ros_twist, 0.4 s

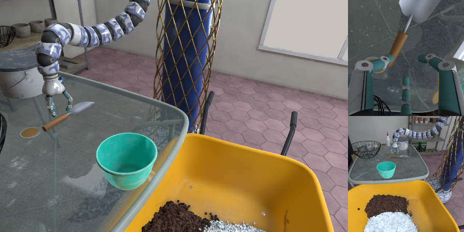R 807 -138 814, 6 9 -99, 0 100 9, 61, tips 0 -39 147, 33 19 146, -34 19 147. Camera 1350 782 1474, -72 -40 -57, -53 85 7

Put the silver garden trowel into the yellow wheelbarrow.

twist: {linear: {x: -0.001, y: -0.004, z: -0.001}, angular: {x: -0.02, y: 0.01, z: 0.02}}
gripper: {position: 0.062}
thumb: {thumb_x: 0.000, thumb_y: 0.000, thumb_z: 0.000}
index: {index_x: 0.000, index_y: 0.000, index_z: 0.000}
middle: {middle_x: 0.000, middle_y: 0.000, middle_z: 0.000}
